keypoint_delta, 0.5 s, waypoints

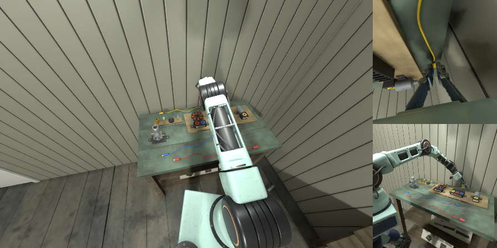R 275 641 759, 63 72 29, -41 -1 91, 11. Base. Camera 683, 0 77 64, 100 0 0

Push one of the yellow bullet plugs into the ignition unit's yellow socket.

R571371440407553500430543483 B500500500
